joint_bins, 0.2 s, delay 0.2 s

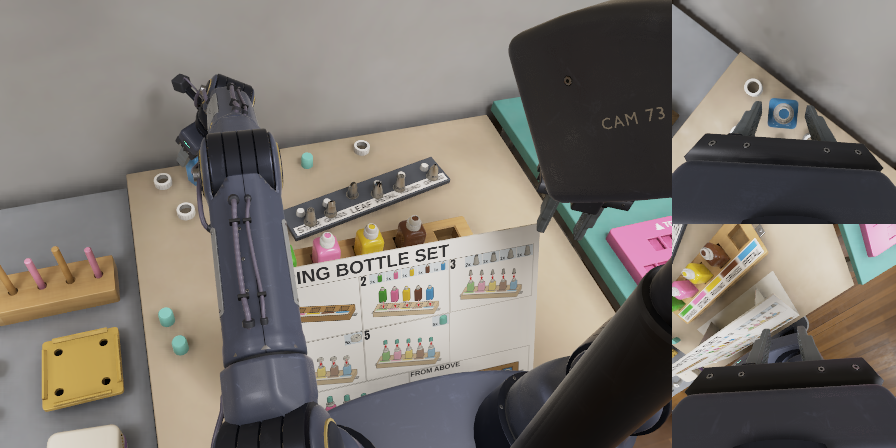R joints -24 -13 -9 124 -22 76 52, 271 -230 322, 0 0 -100, -49 -87 0, 38. L joints -9 79 -20 38 -26 45 53, 766 211 82, 42 27 -87, 55 -84 0, 62. Torso joints 572. Base. Camera -133 235 951, 59 -21 -78, -28 -96 5

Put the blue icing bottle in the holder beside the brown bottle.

128 128 128 128 128 128 128 88 128 128 128 128 128 128 128 145 128 128 128 128
